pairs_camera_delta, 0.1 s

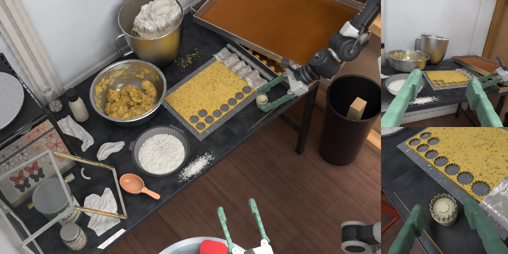R 261 -99 1708, -71 43 56, -8 -84 54, 60. L 123 219 1283, -25 -81 53, 97 -25 7, 70. Camera 2186, -8 -53 -84

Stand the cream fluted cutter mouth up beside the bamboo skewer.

R: position x=+0 y=-1 z=+0 rotation rx=+0.2 ry=+0.0 rz=+0.0 grip=+21 | L: position x=+0 y=+0 z=+0
